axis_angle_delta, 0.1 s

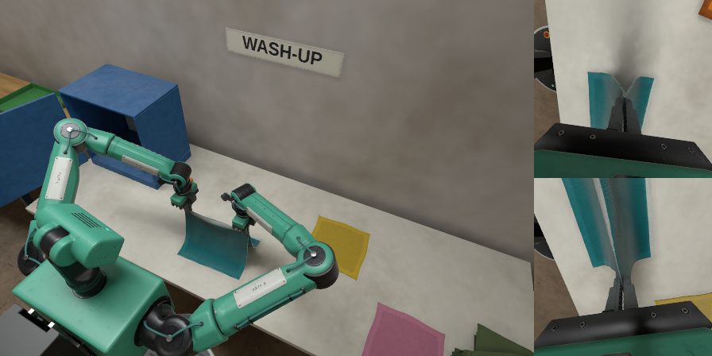R 533 -182 192, 1 0 -100, 100 2 1, 4. L 521 80 186, 1 1 -100, 100 -4 1, 4. Base. Camera -98 -561 1236, 64 30 -71, 44 -90 2

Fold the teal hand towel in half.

right position: -1.6 -0.2 3.0; rotation: -0.27 0.38 -0.88 1.1; gripper: 0.2
left position: -1.0 -0.2 3.0; rotation: -0.19 0.27 -0.94 1.6; gripper: 0.2
base: 0.0 0.0 0.0
